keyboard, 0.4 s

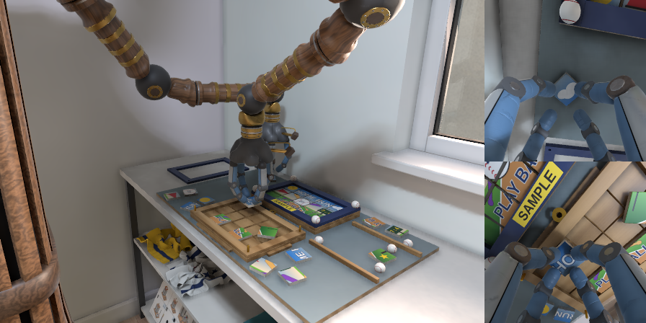R 27 408 943, 0 100 0, -87 0 -50, 27, tips 0 -23 179, 25 0 180, 0 24 179, -24 0 179. L 107 426 1251, -1 100 0, -1 0 -100, 43, tips 0 32 179, 32 0 179, 0 -31 179, -32 0 179. Base. Camera 488, 0 31 95, 100 0 0

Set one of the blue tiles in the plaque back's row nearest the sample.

R> a7 f15 w2 q3 x15 thumb 0 1 -1 index -3 -1 -2 middle 0 -3 -2 ring 3 0 -2
